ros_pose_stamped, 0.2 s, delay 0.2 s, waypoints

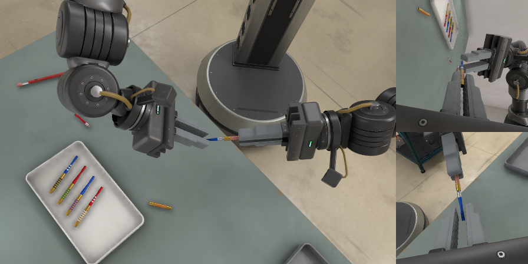R 649 -327 132, 3 84 -54, 99 4 11, 12. L 645 -249 141, 6 -97 -25, -19 -26 95, 6. Camera 875 -381 636, -42 9 -90, -4 99 11
right_pose: {position: {x: 0.6491, y: -0.3273, z: 0.1317}, orientation: {x: -0.589, y: -0.651, z: -0.366, w: 0.309}}
right_gripper: {position: 0.0123}
left_pose: {position: {x: 0.6451, y: -0.2486, z: 0.1411}, orientation: {x: 0.789, y: -0.055, z: 0.082, w: 0.606}}
left_gripper: {position: 0.0056}

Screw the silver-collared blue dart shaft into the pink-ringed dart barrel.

right_pose: {position: {x: 0.6497, y: -0.3267, z: 0.1283}, orientation: {x: -0.590, y: -0.651, z: -0.365, w: 0.308}}
right_gripper: {position: 0.0003}
left_pose: {position: {x: 0.6454, y: -0.2493, z: 0.1409}, orientation: {x: 0.789, y: -0.054, z: 0.082, w: 0.606}}
left_gripper: {position: 0.0000}
